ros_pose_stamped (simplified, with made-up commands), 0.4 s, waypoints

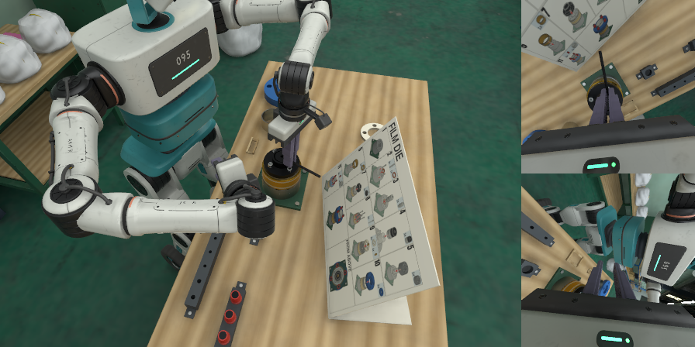R 369 -150 233, -75 43 -50, -44 25 87, 26. L 462 15 164, 0 0 -100, -5 -100 0, 5. Base. Camera 734 -472 824, -37 49 -79, 82 58 -3
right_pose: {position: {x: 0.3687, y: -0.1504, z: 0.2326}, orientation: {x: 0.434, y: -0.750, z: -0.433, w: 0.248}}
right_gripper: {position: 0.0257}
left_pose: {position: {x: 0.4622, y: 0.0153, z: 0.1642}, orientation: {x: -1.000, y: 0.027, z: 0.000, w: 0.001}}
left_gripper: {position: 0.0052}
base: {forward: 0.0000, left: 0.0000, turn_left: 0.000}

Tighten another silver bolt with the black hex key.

right_pose: {position: {x: 0.3688, y: -0.1507, z: 0.2324}, orientation: {x: 0.434, y: -0.750, z: -0.433, w: 0.248}}
left_pose: {position: {x: 0.4611, y: 0.0151, z: 0.1841}, orientation: {x: -1.000, y: 0.026, z: 0.000, w: 0.001}}
left_gripper: {position: 0.0000}
base: {forward: 0.0000, left: 0.0001, turn_left: 0.000}
